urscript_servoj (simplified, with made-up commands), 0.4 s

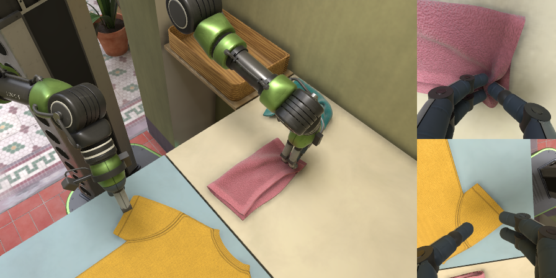R joints -7 -30 128 -23 -64 -144, 331 -228 113, 0 0 -100, -91 42 0, 33, tips 0 -26 145, 12 24 147, -12 24 146. L joints -16 25 57 -36 -83 -85, 600 130 30, -2 -7 -100, 27 96 -8, 0, tips 0 10 147, 12 -6 148, -12 -6 148. Torso joints 746. Base. Camera 683 -412 776, -33 51 -79, 84 54 0
right: servoj([-0.1270, -0.5319, 2.2380, -0.3946, -1.1179, -2.5139])
right: rq_move(189)
right: set_thumb([0.000, -0.026, 0.145])
right: set_index([0.012, 0.024, 0.147])
right: set_middle([-0.012, 0.024, 0.146])
left: servoj([-0.2745, 0.4294, 0.9983, -0.6255, -1.4554, -1.4835])
left: rq_move(255)
left: set_thumb([0.000, 0.010, 0.147])
left: set_index([0.012, -0.006, 0.148])
left: set_middle([-0.012, -0.006, 0.148])
set_torso([0.746])
set_base([0.000, 0.000, 0.0000])

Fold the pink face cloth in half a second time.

right: set_thumb([0.000, -0.025, 0.145])
right: set_index([0.012, 0.024, 0.146])
left: servoj([-0.2715, 0.4294, 0.9885, -0.6252, -1.4384, -1.4805])
left: set_thumb([0.000, 0.006, 0.143])
left: set_index([0.012, -0.005, 0.145])
left: set_middle([-0.012, -0.005, 0.145])
